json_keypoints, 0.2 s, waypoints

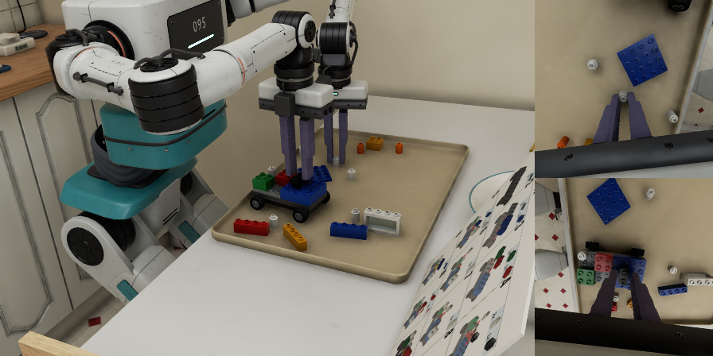R 382 -93 838, 0 0 -100, 98 -20 0, 24. L 388 110 775, 0 0 -100, -98 -19 0, 14. Base. Camera 744 -976 1310, -39 80 -45, 91 40 -7
{"right": {"points": [382.3, -92.7, 957.6, 360.6, -88.1, 837.6, 404.2, -97.0, 837.6]}, "left": {"points": [388.2, 110.0, 894.5, 371.3, 106.8, 774.6, 405.0, 113.4, 774.5]}, "base": [0.0, 0.0, 0.000]}

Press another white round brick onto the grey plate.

{"right": {"points": [384.5, -97.2, 972.6, 361.1, -92.6, 852.6, 407.7, -101.6, 852.6]}, "left": {"points": [388.7, 110.0, 909.5, 378.2, 108.1, 789.6, 398.2, 112.0, 789.5]}, "base": [-0.5, 0.0, 0.000]}
